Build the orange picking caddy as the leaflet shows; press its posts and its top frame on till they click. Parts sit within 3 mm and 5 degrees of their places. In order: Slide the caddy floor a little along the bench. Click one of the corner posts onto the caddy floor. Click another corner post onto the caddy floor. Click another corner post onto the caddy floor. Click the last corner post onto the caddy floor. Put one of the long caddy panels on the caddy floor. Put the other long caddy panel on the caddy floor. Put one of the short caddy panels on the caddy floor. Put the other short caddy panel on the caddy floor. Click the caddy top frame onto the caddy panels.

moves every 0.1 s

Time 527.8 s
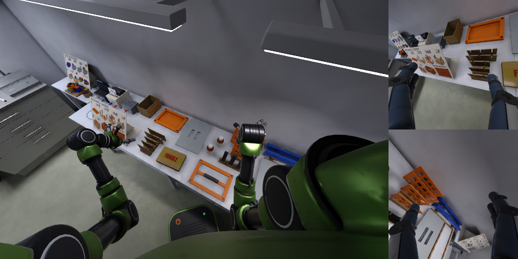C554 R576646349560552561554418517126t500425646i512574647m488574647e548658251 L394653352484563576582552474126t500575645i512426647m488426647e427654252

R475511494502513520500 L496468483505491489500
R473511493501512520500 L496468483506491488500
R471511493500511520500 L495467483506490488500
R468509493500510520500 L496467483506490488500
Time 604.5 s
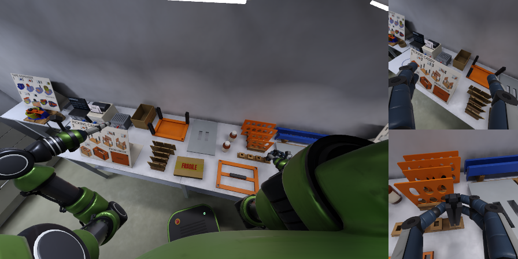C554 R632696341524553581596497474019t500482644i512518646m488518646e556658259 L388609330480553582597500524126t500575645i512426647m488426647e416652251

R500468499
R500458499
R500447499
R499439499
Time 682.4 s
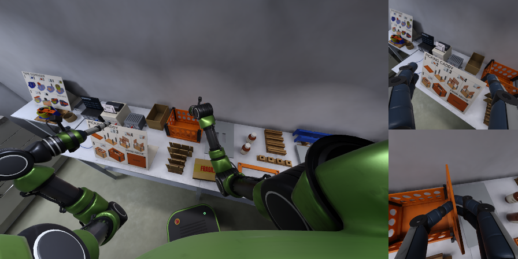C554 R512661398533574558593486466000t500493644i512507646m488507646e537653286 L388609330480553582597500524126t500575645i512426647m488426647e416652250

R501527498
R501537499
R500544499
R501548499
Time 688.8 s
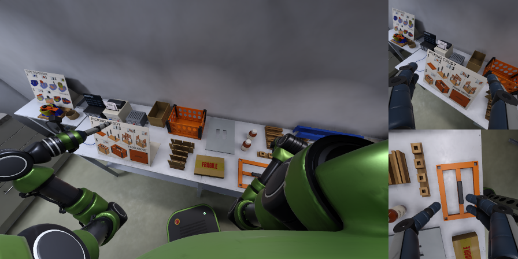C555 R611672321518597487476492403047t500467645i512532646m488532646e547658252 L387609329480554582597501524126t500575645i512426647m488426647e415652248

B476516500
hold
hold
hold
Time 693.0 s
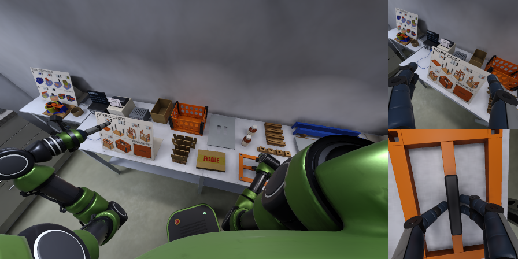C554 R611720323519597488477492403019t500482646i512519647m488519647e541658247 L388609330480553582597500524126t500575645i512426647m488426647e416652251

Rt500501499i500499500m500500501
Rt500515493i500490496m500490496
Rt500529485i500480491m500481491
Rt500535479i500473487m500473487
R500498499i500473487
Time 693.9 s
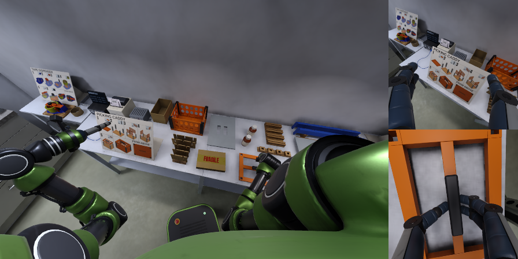C554 R611717323519597488477492403015t500485644i512518646m488518646e541658246 L388609330480553582597500524126t500575645i512426647m488426647e416652251

R501461499
R500451500
R500443500
R500438499
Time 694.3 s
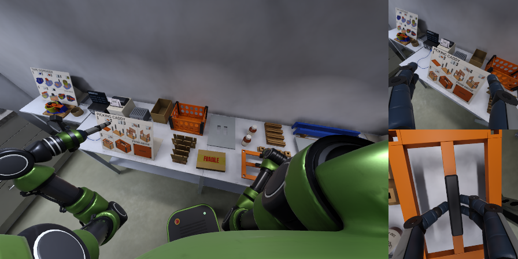C554 R611701323519597488477493403015t500485644i512518646m488518646e541658247 L388609330480553582597500524126t500575645i512426647m488426647e416652251

R500436500
R501436504
R503438511
R506453527
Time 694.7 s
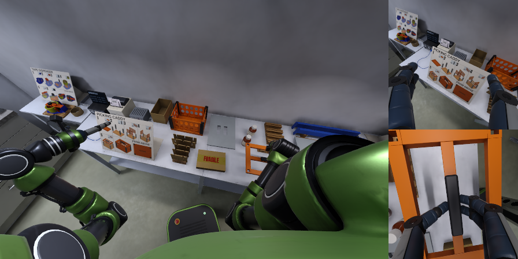C554 R611679324519597488477493403015t500485644i512518646m488518646e546658253 L388609330480553582597500524126t500575645i512426647m488426647e416652251

R509469544
R511485557499501501500
R512493563
R512497563
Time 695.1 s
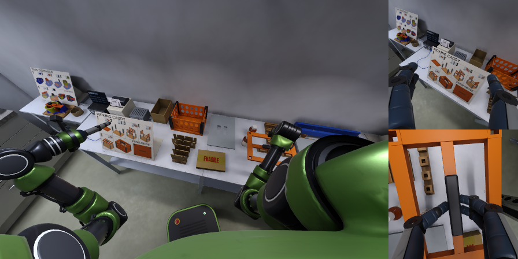C554 R615672342518597487476491403015t500485644i512518646m488518646e558657269 L388609330480553582597500524126t500575645i512426647m488426647e416652251

R512498563500500500500
R512498562
R512498563500501500500
R511498561t500531482i500472486
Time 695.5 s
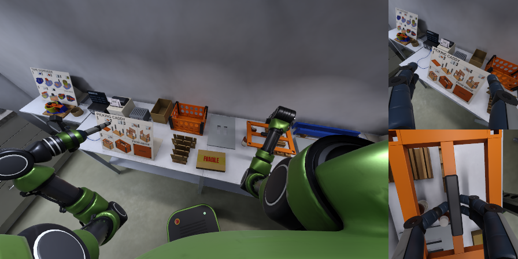C554 R619672364518597486476490404015t500485644i512518646m488518646e566651286 L388609330480553582597500524126t500575645i512426647m488426647e416652250

R511498558
R510499551
R508499543500500500500
R506498532
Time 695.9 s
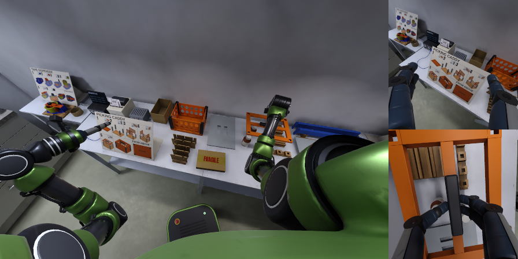C554 R623672383517597485475489404015t500485644i512517646m488518646e572643301 L388609330480553582597500524126t500575645i512426647m488426647e416652250

R504498523
R502498512
R501498505
hold
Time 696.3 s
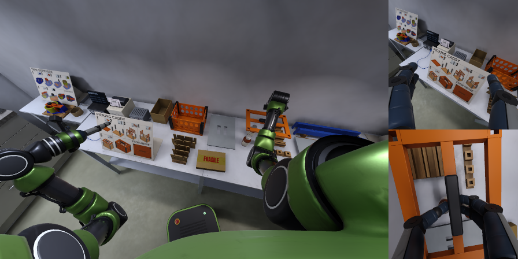C554 R624672389517597485475489404015t500485644i512517646m488518646e573639306 L388609330480553582597500524126t500575645i512426647m488426647e416652250

hold
hold
hold
hold
R499498498
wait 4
R499498499 B502503500
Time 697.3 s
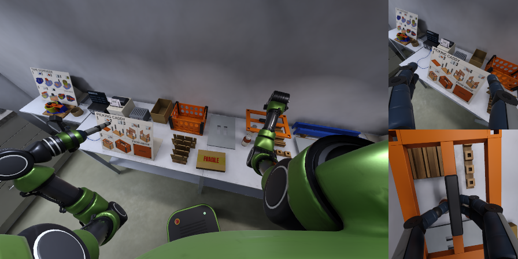C554 R624672389517597485475490404015t500485644i512517646m488518646e573640306 L388609330480553582597500524126t500575645i512426647m488426647e416652250

Rt500530483m500472486 B505509500
B509517500
B513524500
B517530500
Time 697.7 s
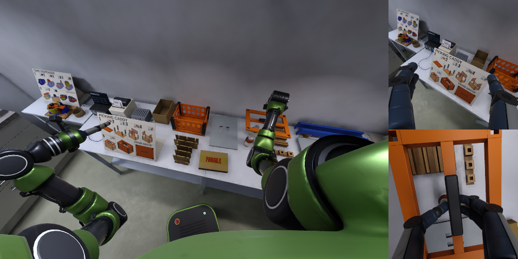C554 R623672389517597485475490404015t500485644i512517646m488517646e571640306 L387608330480553582597501524126t500575645i512426647m488426647e414652250

B520536500
B523542500
B525547499
B528551499
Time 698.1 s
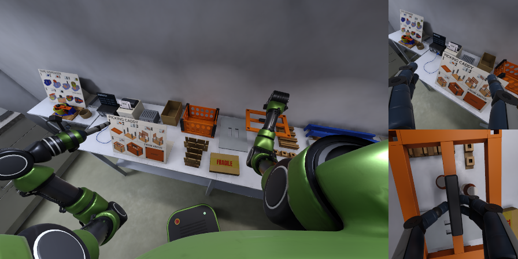C554 R623672389517597485475490404015t500485644i512517646m488517646e573640306 L387609330480553582597500524126t500575645i512426647m488426647e415652250

B530555500
B532558500
B533561500
B535563500
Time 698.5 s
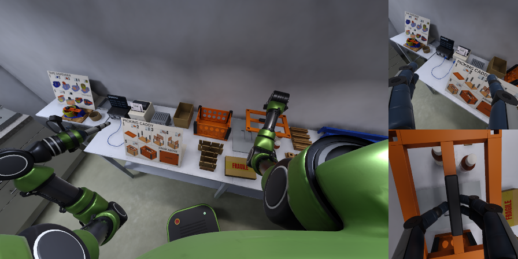C554 R623672389517597485475490404015t500485644i512517646m488517646e573640306 L387609330480553582597500524126t500575645i512426647m488426647e415652250

B535564500
B536564499
B535564499
B535563500
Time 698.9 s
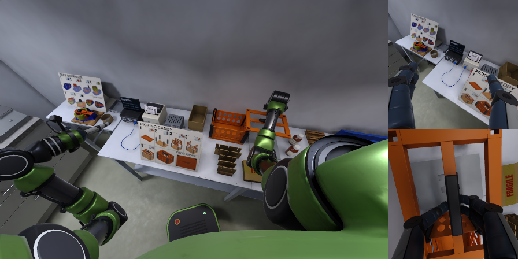C554 R624672389517597485475490404015t500485644i512517646m488517646e573640306 L388609330480553582597500524126t500575645i512426647m488426647e416652250

B533561500
B532559500
B530556499
B528551499
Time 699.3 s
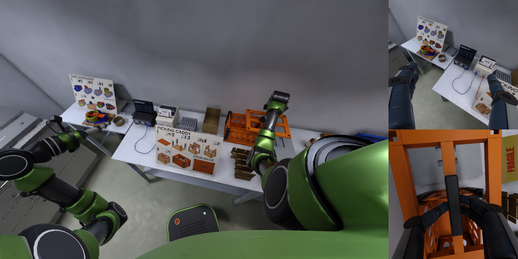C554 R624671389518597485475490404015t500485644i512517646m488517646e574640305 L388609330480553582597500524126t500575645i512426647m488426647e416652250

B525546500
B523541500
Rt500530484i500471485m500472485 B520536500
B516529500
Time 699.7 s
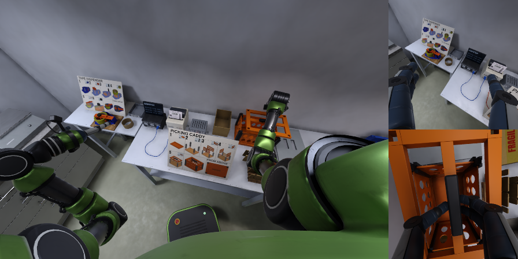C554 R624671389518597485475490404015t500485644i512517646m488517646e574640305 L388609330480553582597500524126t500575645i512426647m488426647e417652250

B512523500
B509516500
B505510500
hold
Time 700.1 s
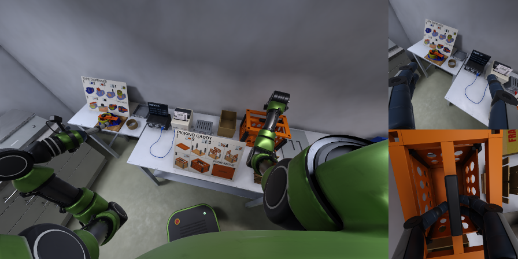C554 R624671389518597485475490404015t500485644i512517646m488517645e575640305 L388609330480553582597500524126t500575645i512426647m488426647e417652250

hold
hold
hold
hold
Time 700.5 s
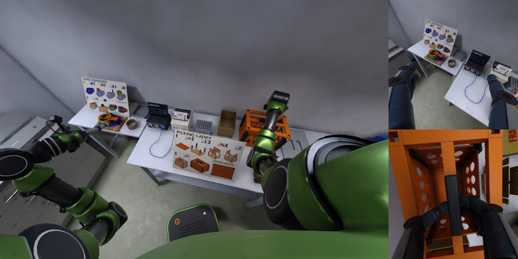C554 R624672389517597485475490404015t500485644i512517646m488517645e573640306 L388609330480553582597500524126t500575645i512426647m488426647e415652250

hold
hold
hold
hold
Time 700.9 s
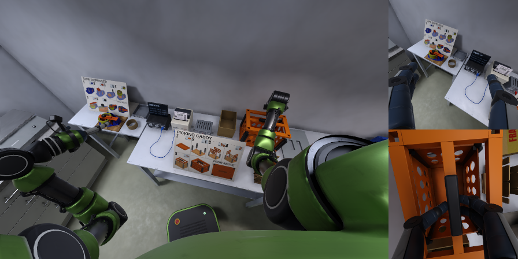C554 R624672389517597485475490404015t500485644i512517646m488517645e574640306 L388609330480553582597500524126t500575645i512426647m488426647e416652250

hold
hold
hold
R503500500
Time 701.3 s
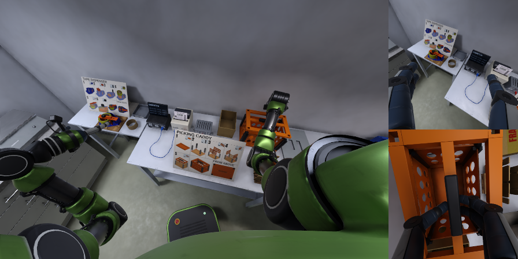C554 R624672389517597485475490404015t500485644i512517646m488517645e573640306 L388609330480553582597500524126t500575645i512426647m488426647e416652250

R506502500
R506504500
R503505499
R500505499
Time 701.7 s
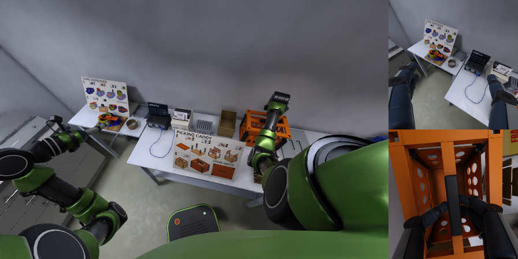C554 R626674389517597485475490404015t500485644i512517646m488517645e574639306 L388609330480553582597500524126t500575645i512426647m488426647e416652250

R499504499
R499501499
hold
hold
hold
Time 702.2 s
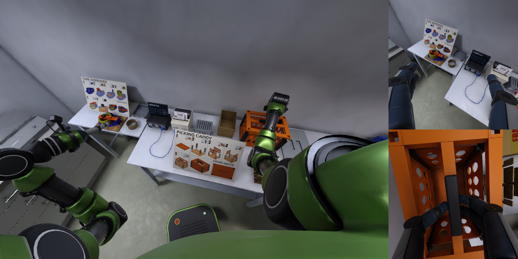C554 R626675390517597485475490404015t500485644i512517646m488517645e574639306 L388609330480553582597500524126t500575645i512426647m488426647e416652250

R500501498502500499500
R500503498503499498500
R500505498503499498500
R499505499
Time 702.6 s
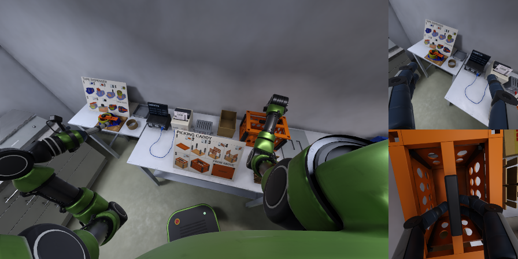C554 R626676389519597488476493403015t500485644i512517646m488517645e573641304 L388609330480553582597500524126t500575645i512426647m488426647e416652250

R499506499502500499500
R499506499
R500506498
R500505498500500500500
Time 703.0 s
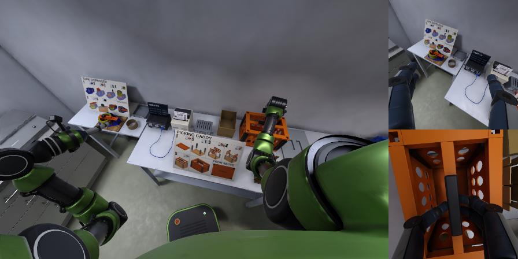C554 R626679390520597489475494403015t500485644i512517646m488517645e572642303 L388609330480553582597500524126t500575645i512426647m488426647e416652250

R500505498
R499505499
R499505499
R499506499
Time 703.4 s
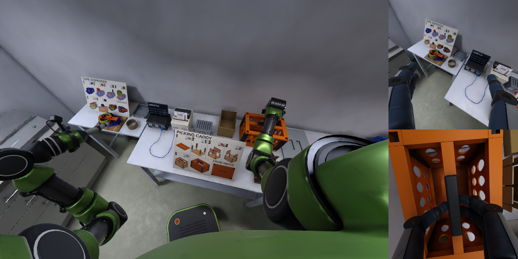C554 R626681390520597489475494403015t500485644i512517646m488517645e572642303 L388609330480553582597500524126t500575645i512426647m488426647e416652250

R499506499
R499506499
R499507499
R499509499
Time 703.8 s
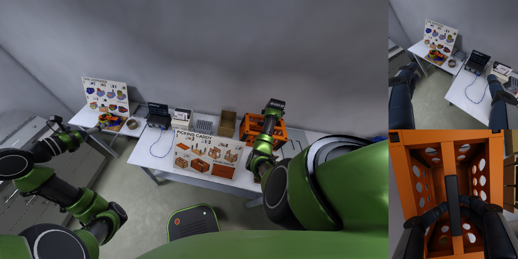C554 R626682390520597489475495403015t500485644i512517645m488517645e573642303 L388609330480553582597500524126t500575645i512426647m488426647e416652251

R499511499
R499513499
R499516499t500530485
R499518499t500533480i500474488m500475489
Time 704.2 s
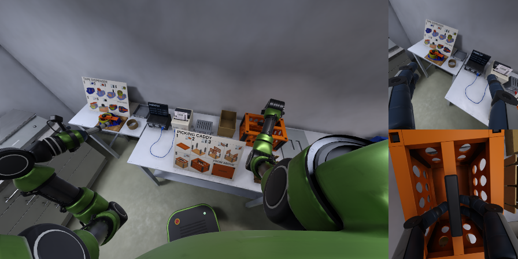C554 R626683391521597490475495403015t500485644i512517645m488517645e573642304 L388609331480553582597500524126t500575645i512426647m488426647e417652252

R499520499
R499521499
R499522498
R502501501500500500500
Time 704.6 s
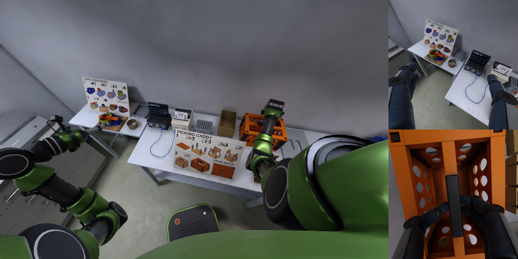C554 R627683392521597490475495403015t500486643i512518645m488518645e573642305 L388609331480553582597500524126t500575645i512426647m488426647e417652252

hold
hold
hold
hold
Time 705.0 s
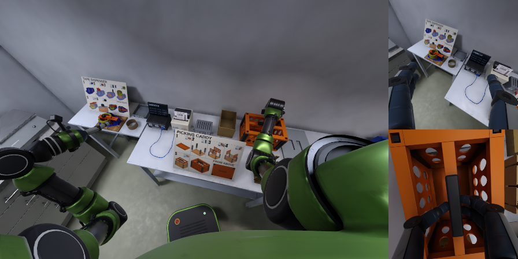C554 R626683391521597489475495403015t500486643i512518645m488519645e572642303 L388609330480553582597500524126t500575645i512426647m488426647e416652250

hold
hold
R500499499
R500496499
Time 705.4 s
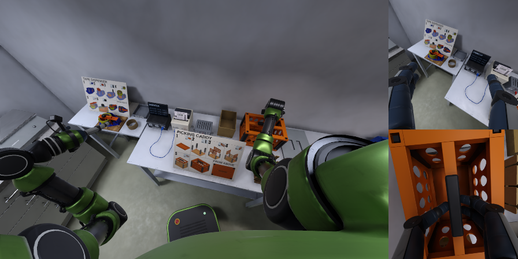C554 R626683391521597489475495403015t500486643i512518645m488518645e572642303 L388609330480553582597500524126t500575645i512426647m488426647e416652250

R500495499 L500500499
hold
hold
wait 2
R499497499t500517492i500486495m500486495
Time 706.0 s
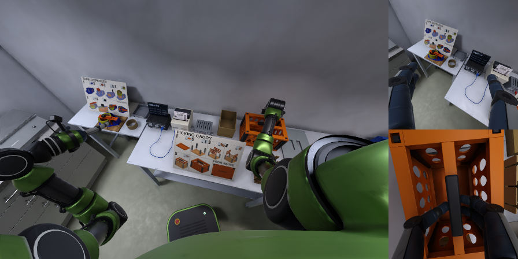C554 R626682390521597489475495403015t500486643i512518645m488518645e572642303 L388609330480553582597500524126t500575645i512426647m488426647e416652250

R499499499t500501500i500499500m500499500
Rt500499500i500501500m500501500
R499498499t500498500i500502500m500503500
R499490499t500497500i500503500m500503500
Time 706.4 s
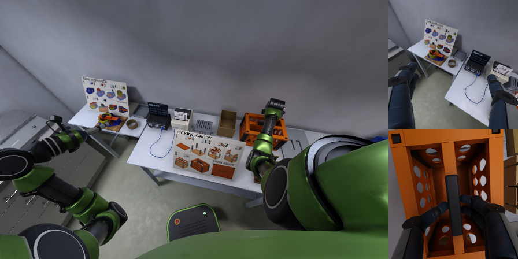C554 R626682391521597490475495403021t500483644i512521646m488521646e572642303 L388609330480553582597500524126t500575645i512426647m488426647e416652250

R499480498t500490500i500508500m500508500
R499467494t500485501i500511501m500510501
R498458489
R496452478
